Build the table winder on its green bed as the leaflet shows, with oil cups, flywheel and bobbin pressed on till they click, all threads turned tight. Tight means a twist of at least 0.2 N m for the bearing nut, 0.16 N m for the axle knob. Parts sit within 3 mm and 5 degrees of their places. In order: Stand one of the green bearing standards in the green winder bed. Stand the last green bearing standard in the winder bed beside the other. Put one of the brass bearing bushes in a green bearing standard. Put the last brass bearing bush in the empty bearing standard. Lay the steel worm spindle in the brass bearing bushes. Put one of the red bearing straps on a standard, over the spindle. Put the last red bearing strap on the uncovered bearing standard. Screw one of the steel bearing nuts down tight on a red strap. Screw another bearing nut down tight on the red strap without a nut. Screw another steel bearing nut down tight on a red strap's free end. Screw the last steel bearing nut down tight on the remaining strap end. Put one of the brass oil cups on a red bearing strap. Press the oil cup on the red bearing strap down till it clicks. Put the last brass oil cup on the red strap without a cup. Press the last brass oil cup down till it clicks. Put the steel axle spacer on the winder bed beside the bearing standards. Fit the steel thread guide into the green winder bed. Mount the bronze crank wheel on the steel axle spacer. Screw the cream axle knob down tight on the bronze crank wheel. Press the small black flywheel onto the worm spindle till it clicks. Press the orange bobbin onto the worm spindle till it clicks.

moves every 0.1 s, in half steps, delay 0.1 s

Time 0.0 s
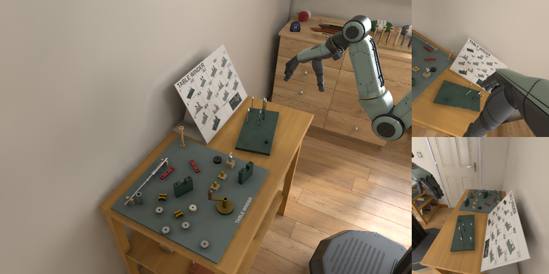C542 R589668509500600500421500561115t519487648i527625649m505626650r484626645e653679460

hold
Rm500498500
Ri497500500m500477498r500488501
Ri495500500m501448482r500451492
Ri493500499m502437455r502431465
Rm502456451r503443438
Rm502482467r504475447
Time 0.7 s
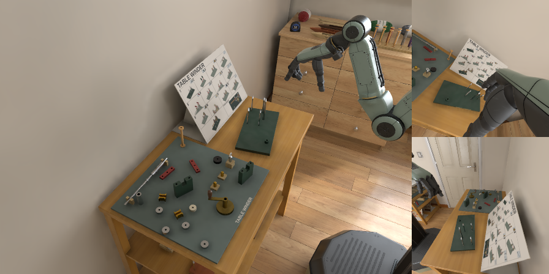C542 R589668509500600500421500561086t519487647i521622649m506561616r484561622e653679460

Rm501496487
Rm500498492r500500492
Ri500501500m500500494
R491506493500496500500t500503501i500497500
R480512482500490500500t500507501i500493500
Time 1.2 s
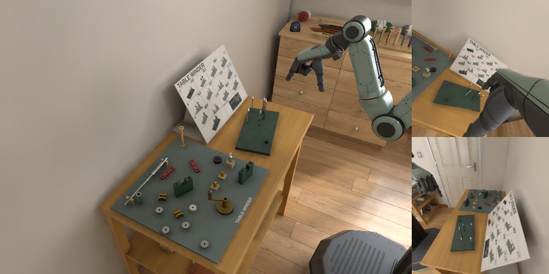C542 R589668509500600500421500561081t520487648i520621650m508552590r487548580e653679460

R465522470498482501500t500510501i500495500
R453530460497476503500t500510500i500495500
R445536452497468503500t500504500i500496500
R438540447495460503500t500504500
R438542447495454503500t500507501i500493501m500500499r500500499
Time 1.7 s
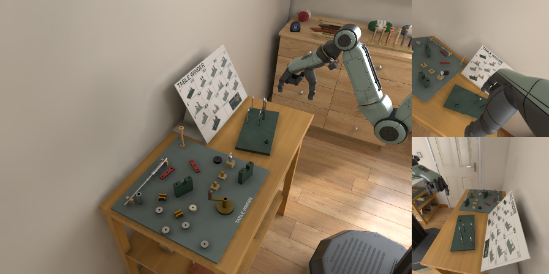C542 R577676499499600498409500541064t520499649i520611650m508553590r487548580e653680456

R439542450495454503500t500501500i499500500m500499500r499500500
R441544452493454502500t499500500i500501500m500500501r499500500
R442544453493452502500t500498499r500500501
R444544453493452502500r501500500
R444544453493454502500
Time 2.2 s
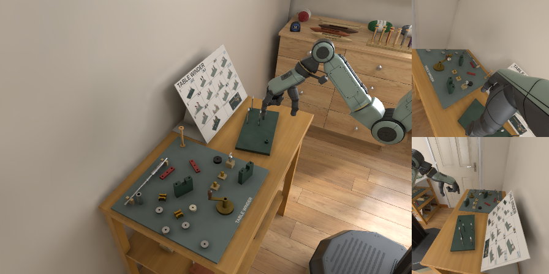C542 R560688485501600493400501496060t519502649i520610650m508553590r486548580e648679456

R446544456493454502500m500500499
R444546455494452500500
R444548455494454500500
R444550455494456500500
R448548456496460499500
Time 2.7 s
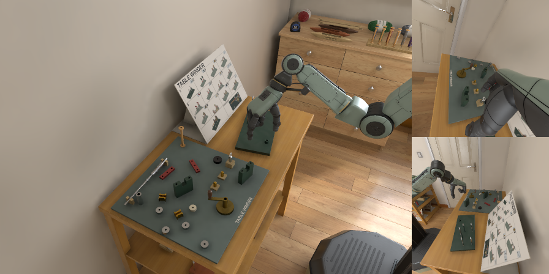C542 R545701472507599488412501453061t520501648i520610650m508553589r487548580e635673459

R451546459496466499500
R454542462496472499500
R461536468498476501500
R469530477499482502500
R476522481499488502500
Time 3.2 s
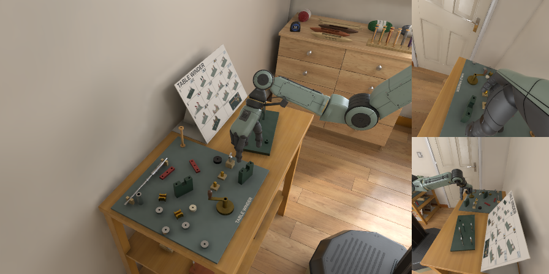C542 R533713462513598488429500430061t520501648i520610650m508553589r487548580e622665460

R485512487499494502500
R495504495500498500500
hold
R500500500
hold
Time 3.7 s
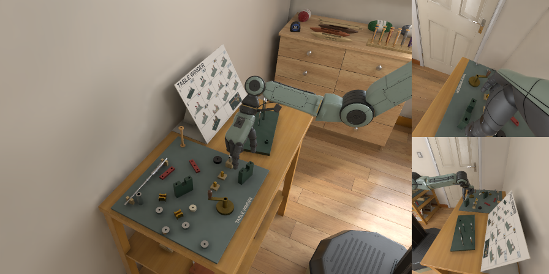C542 R530716459513598488432500427061t520501648i520610650m508553589r487548580e620663460

R502508499
R507520498
R509532496499498502500
R507538496
R505536497
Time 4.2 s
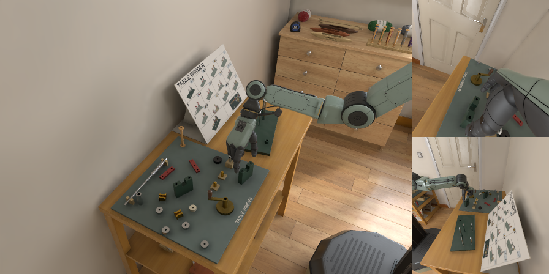C542 R532721459512599488433500426061t520501648i520610650m508553589r487548580e621664460

R502530499
R501524498
R500518500
R500510500
hold
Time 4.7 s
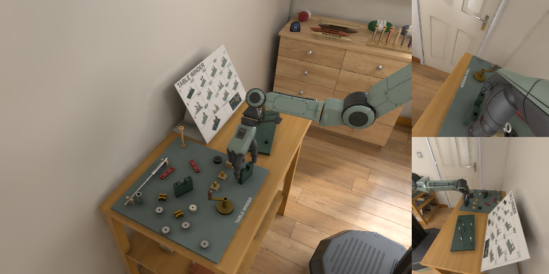C542 R532728458512599488433500426061t520501648i520610650m508553589r487548580e621665459

hold
Rt500504501i500499500
Rt500507501i500496500
Rt500506500
Ri500496500
Rt500503500i500496500
Rt500504500i500496500
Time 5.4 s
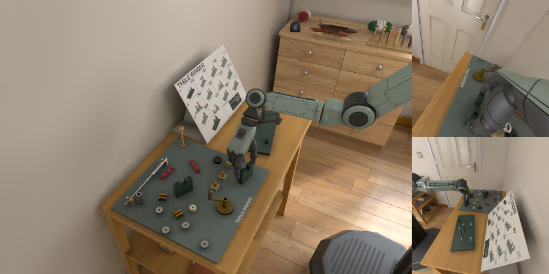C542 R532728458512599488433500426052t520508649i520606650m508553589r487548580e621665459

Rt500504500i500496500
Rt500499500i500496500
Ri500496500
Ri500496500
Rt500501500i499500500
Rt500517499i501485499m500500498r500500498
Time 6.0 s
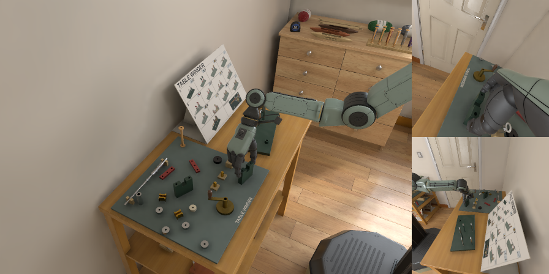C542 R532728458512599488433500426048t520509649i520599650m508553589r487548580e621665459

Rt501533496i503470495m500500496r500500496
Rt503542492i505460491
Rm500500496r500500496
Rt503543490i505458489m500500496r500500497
R500496500m500500496r500500497
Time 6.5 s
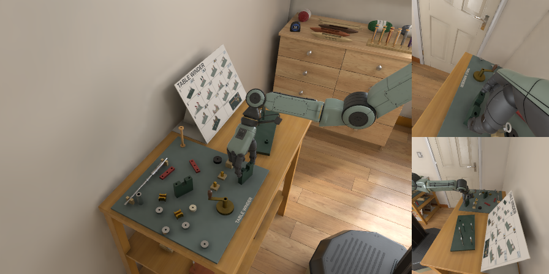C542 R532728458512599488433500426043t520513649i519597650m508553583r487548574e621665459

R499484502i506458489m500500496r500500497
R500468506
R504452522500502500500m500500497r500501497
R512442541500506500500m500500497
R517442567500514500500
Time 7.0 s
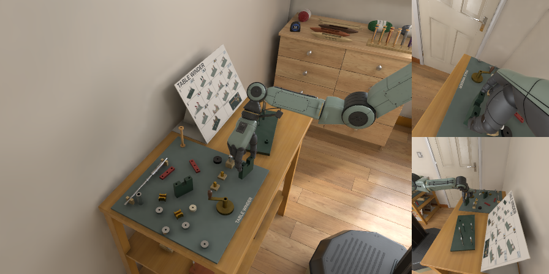C542 R533719463512599488431500428043t519513649i520597650m508553578r487549570e623665461

R523448589498522499500i505458489m500501498r499501498
R527454605498530499500
R528458609501534498500
R530458610501536498500r500502499
R528456609500540500500
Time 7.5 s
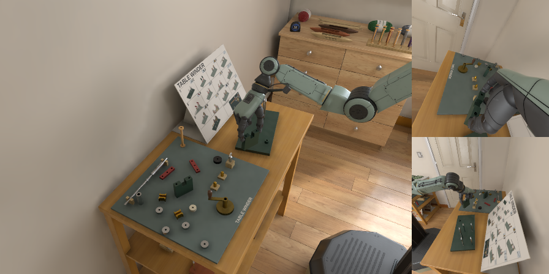C542 R539708488509598485415499447043t519513649i520597650m508554576r486550568e628666469

R528458609500542500500
R530458610501542498500
R530458610502542499500
R528458609502542499500
R528458609502542501500
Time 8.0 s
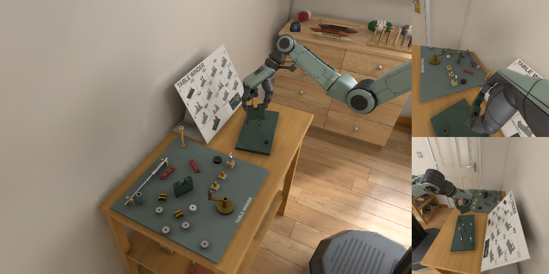C542 R547697519502598482401499485043t519513649i520597650m508554576r486552567e634665479

R528462609502540501500
R528472607501536498500
R526484603500532500500
R522502591502526501500
R520516576502520499500
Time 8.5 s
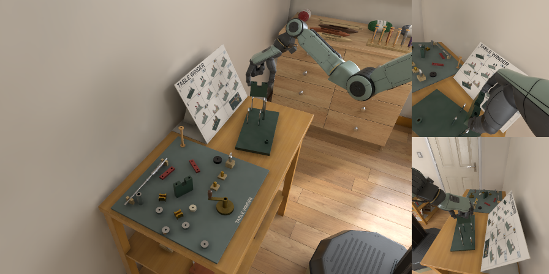C542 R555691549496598482402500520043t519513649i520597650m508554576r486552567e637660490

R515526558502514499500
R511530542502510501500t505542490
R506530524
R501524511
R499512502
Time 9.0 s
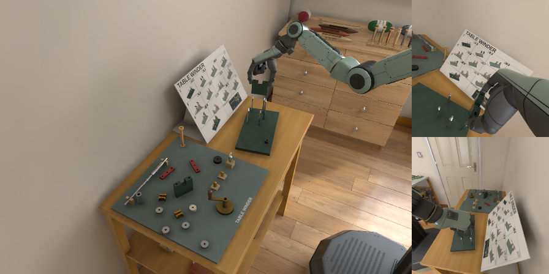C542 R558699562495598483405500530043t520513649i520597650m508554576r486552567e639656496

hold
R501496498502500501500
hold
hold
R501500502
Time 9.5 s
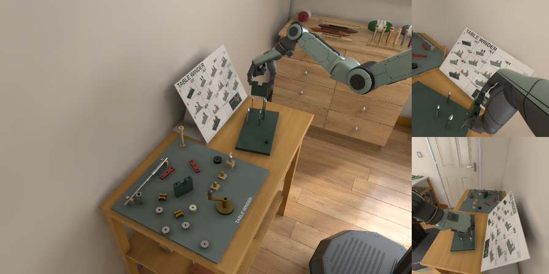C542 R558701562494598484405500530043t520513649i520597650m508554576r486552567e639656496

R501504504
R502504507
R503504505
R502504501502500501500
R501504498
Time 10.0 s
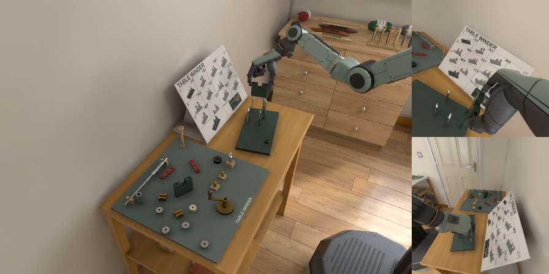C542 R558703563494599484405499530043t520513649i520597650m508554576r486552567e639656496

R501504498
R500504500
R500506500
R502504501
hold
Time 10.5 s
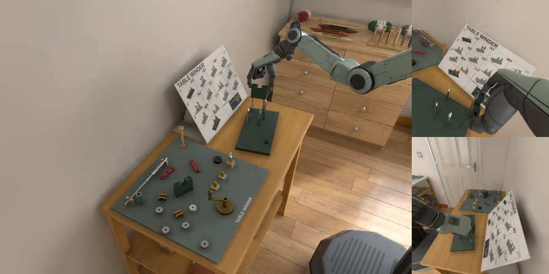C542 R558706563494599484405499530043t520513649i520597650m508554576r486552567e639656496

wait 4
R501494498
hold
hold
R501498498
R500508500
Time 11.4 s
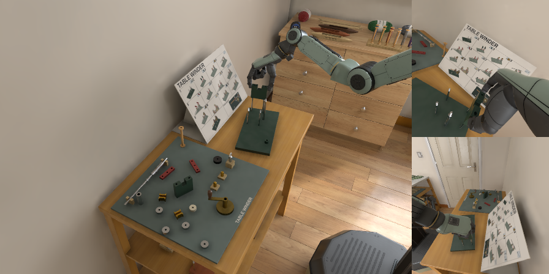C542 R558705563494599484405499530043t520513649i520597650m508554576r486552567e639657496

R500518500
R500528500499500502500
R502536499
R502540501
R500542500500500500500
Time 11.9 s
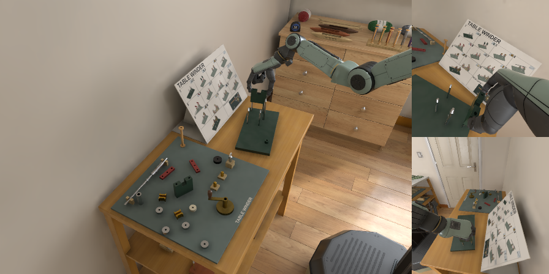C542 R558714563494598484405499530043t520513649i520597650m508554576r486552567e640657496

R500538500
R500532500
R501524498
R502520499499500502500
R502514499
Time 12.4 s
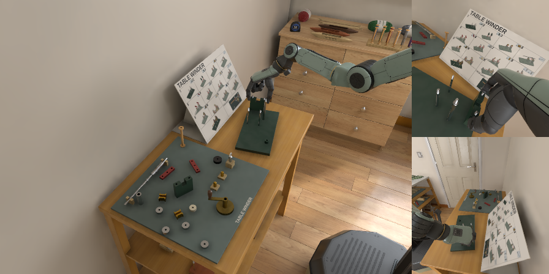C542 R558724563494598483405499530043t520513649i520597650m508554576r486552567e639655497

R500510500
hold
hold
hold
R501500498t502532495i504468494
Rt500511499i501489499
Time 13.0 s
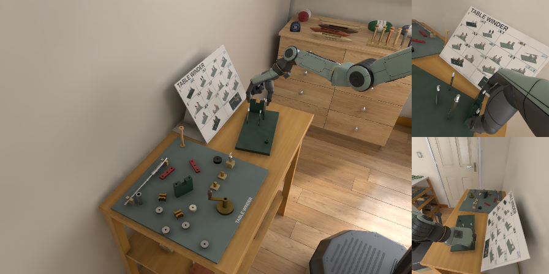C542 R558726563493598483405499530043t521513649i520597650m508554576r486552567e639655498

Rt500499500i500501500
hold
R500498500t500499500
R500496500i500499500
R502490501t501498500i500502500
R502484499t500494500i500506500m500499504r500498504
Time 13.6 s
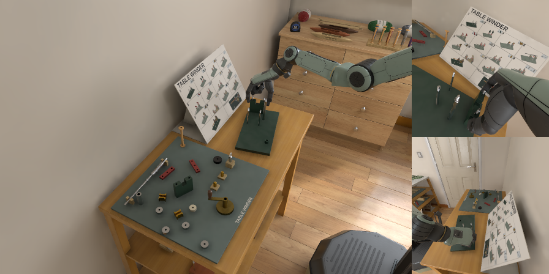C542 R558726563493598483405498530047t520511649i520600650m508554576r486552567e639655498

R501474498t500492500i500511500m500500507r500497507
R500466500m500500507r500497508
R500466500t499497500i500503500m500500507r500499507
R500472500t499500500i500499500m500499506r500500505
R500484500i500498500m500499505r500500503
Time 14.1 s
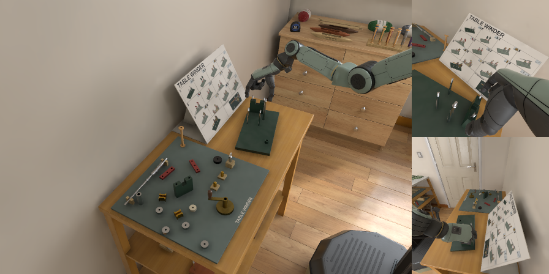C542 R558718563493598483405498530060t520503649i519611650m508553584r486549576e640656496

R500494500r500500502
hold
hold
hold
hold
R501480498
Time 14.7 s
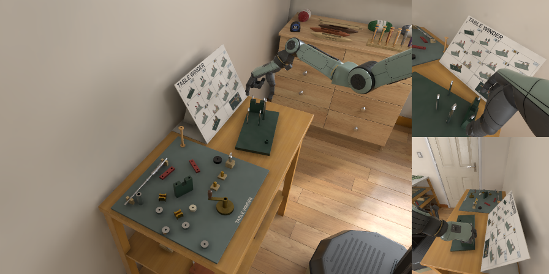C542 R558716563493598483405498530058t519503649i519609650m508552589r486549579e640656496

R504460493
R512448480501504498500
R519444470502506499500
R523442461502506499500
R527448456503508497500
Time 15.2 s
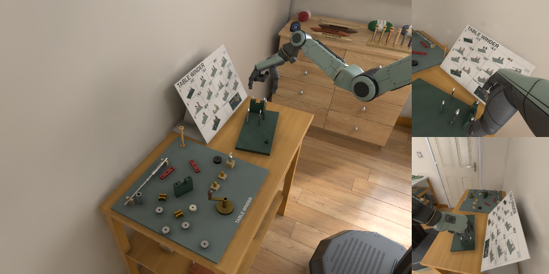C542 R562702557493599486406498534058t519503649i519609650m508552589r486549580e643663489

R528452452503510497500
R529452448504512495500
R532448443505514495500
R535444439505516495500
R540442432506516493500
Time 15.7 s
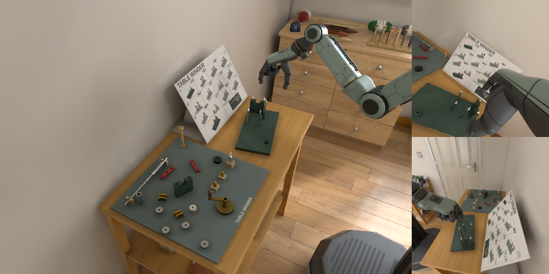C542 R571688542494600493411498546058t519503649i519609650m508552589r486549580e649672476

R543440427506518493500
R541444428504518493500
R537450433502514492500
R532458443502510492500
R528466452502508494500
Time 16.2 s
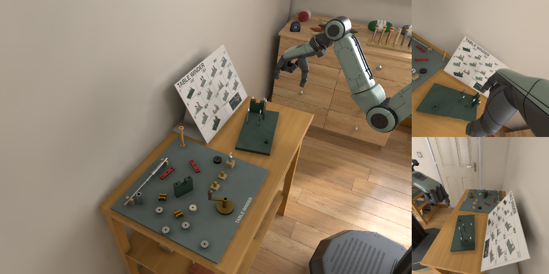C542 R582673524498600499419499559058t519503649i519609650m508552589r486549580e651677466

R523474463501506496500
R516480471
R509488484499502498500
hold
hold
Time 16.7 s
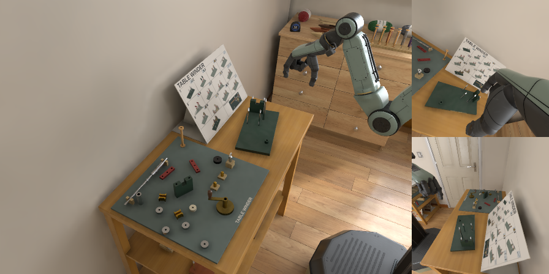C542 R586668517500600500421500562058t519503649i519609650m508552589r486549580e651678464

hold
hold
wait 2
B500500504
B500500510
B501500516
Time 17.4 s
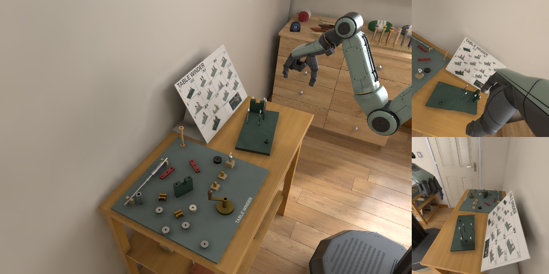C542 R586668517500600500421500561058t519503649i519609650m508552589r486549580e651677464

R501500498 B501500521
R499500498 B501500527
B501500533
B501500538
B501500542
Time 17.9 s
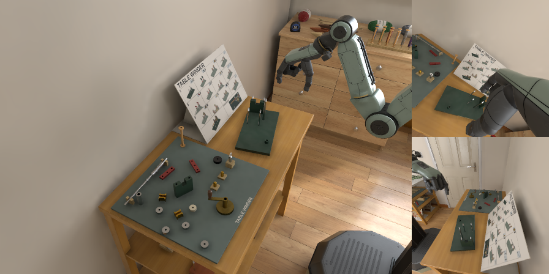C542 R576668505500600500415500553058t519503649i519609650m508552589r486549580e646677459

B502500546
B502500551
B502500555
B502500558
R501500498 B502500560
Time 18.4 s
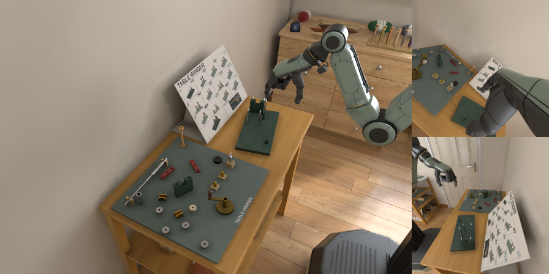C542 R563668484500600500407500537058t519503649i519609650m508552589r486549580e640677451

B502500563
B503500566
B503500567
B502500568
B502500568
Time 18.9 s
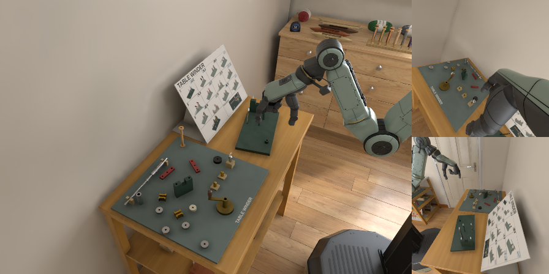C542 R550668447500600500401500511058t519503649i519609650m508552589r486549580e633677435

B503500568
B503500567
R498500499 B502500566
B502500565
B502500563
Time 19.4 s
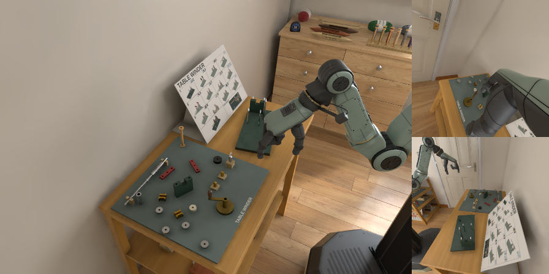C542 R548668413500600500401500487058t519503649i519609650m508552589r486549580e631677422

B502500560
B502500557
B502500554
B502500550
B502500545
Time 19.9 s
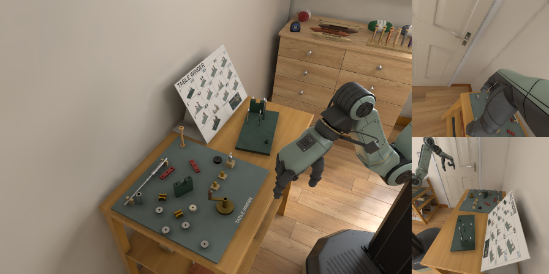C542 R554668380500600500407500464058t519503649i519609650m508552589r486549580e633677409

B502500540
R499500502 B502500536
B501500531
B501500525
B501500519
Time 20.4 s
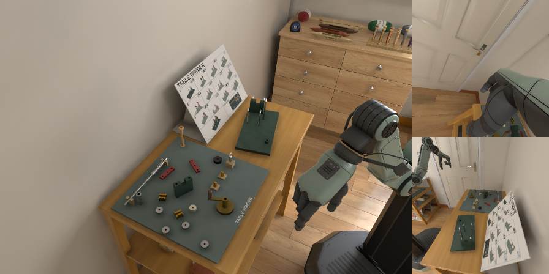C542 R562668359500600500413500450058t519503649i519609650m508552589r486549580e635677399

B500500514
R499500502 B500500508
B502500503
B509500500
B520500500
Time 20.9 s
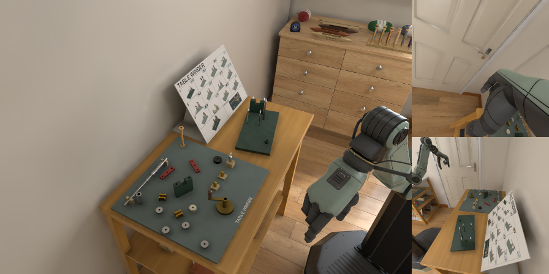C542 R564668354500600500415500447058t519503649i519609650m508552589r486549580e635678397

B531500500
B541500500
B549500500
B553500501
B553500501
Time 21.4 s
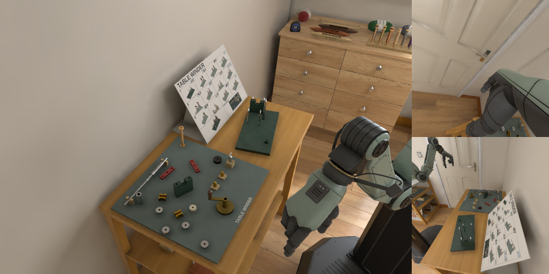C542 R548668344500600500415500447058t519503649i519609650m508552589r486549580e620678387

B551500500
B546500500
B539500500
B529500500
B516500500
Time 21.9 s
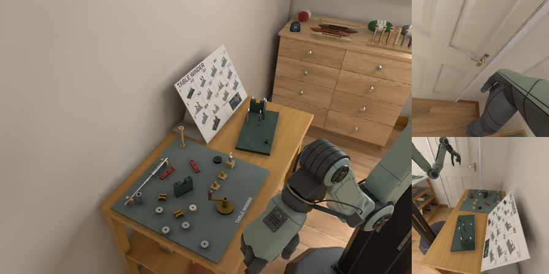C542 R524669329501600500415500447058t519503649i519609650m508552589r486549580e595677371

B505500499
B500500494
B500500486
B501500479
R494502500 B501500472
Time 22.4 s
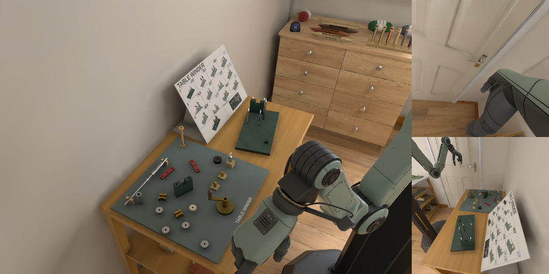C542 R521668331500600500414500449058t519503649i519609650m508552589r486549580e593677372

B501500466
B502500460
B502500454
B502500449
B503500445
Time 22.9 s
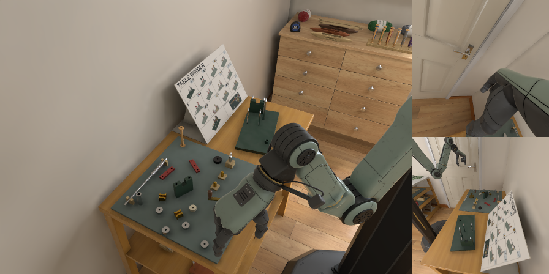C542 R512668348500600500408500461058t519503649i519609650m508552589r486549580e589677379

B503500441
R499500502 B503500438
B503500436
B503500434
B503500433
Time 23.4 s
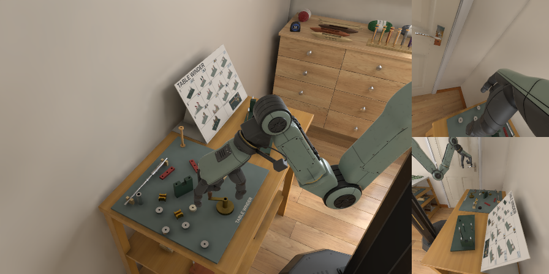C542 R502668384500600500401500486058t519503649i519609650m508552589r486549580e584677395

B503500434
B503500436
B503500437
B503500440
B502500443
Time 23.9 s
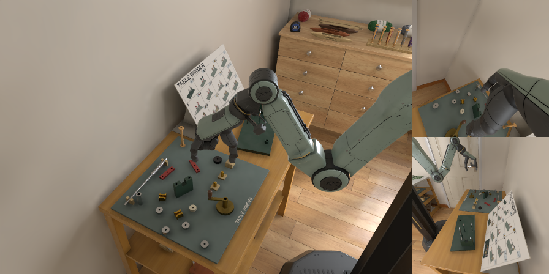C542 R501668420500600500401500511058t519503649i519609650m508552589r486549580e584677410

B502500447
B502500452
B502500458
B502500464
B502500470
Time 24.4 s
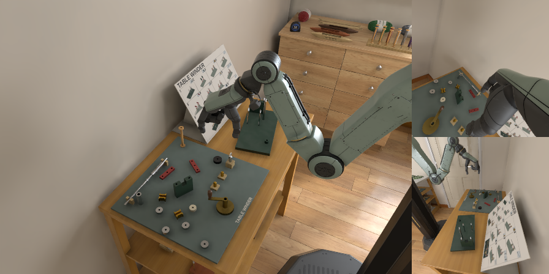C542 R507668446500600500404500529058t519503649i519609650m508552589r486549580e586677420

R499500498 B501500477
B501500484
R501500496 B501500491
hold
R498500499
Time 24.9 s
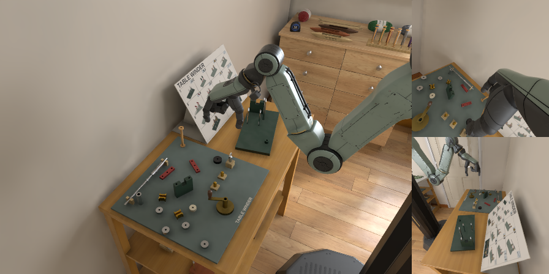C542 R510668454500600500407500536058t519503649i519609650m508552589r486549580e587677423

hold
hold
hold
R500504500
R500514500e500514500
R500530500e498532501
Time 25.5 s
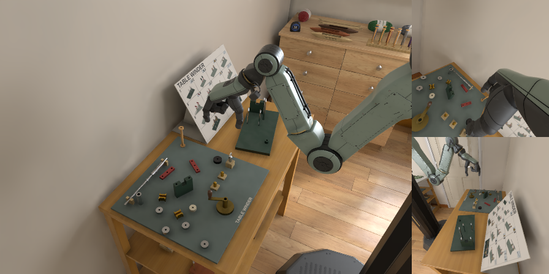C542 R509668454500600500407500536058t519503649i519609650m508552589r486549580e587678423

R500544500e500544500
R500552500e505546497
R500550500e505544497
R500544500e502542499
R500540500e500540500
